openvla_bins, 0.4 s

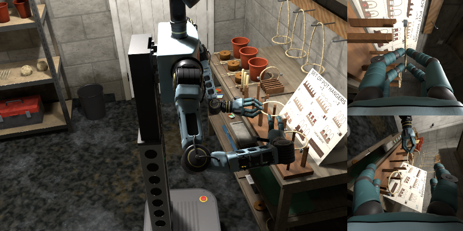R 386 71 1425, 5 -23 97, 14 -96 -24, 112, tips 19 -66 131, 19 66 131, -19 66 131, -19 -66 131. L 421 -37 1747, 98 4 -17, -7 -81 -59, 0, tips 18 9 131, 19 -7 131, -19 -7 130, -19 9 130. Base. Camera 1931, -7 -81 -59

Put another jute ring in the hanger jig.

128 128 128 128 128 128 255 128 128 128 128 128 128 128 128 128 128 128 128 130 134 134 129 126 128 0 128 128 128 128 128 128 128 128 129 128 129 129 128 128 128
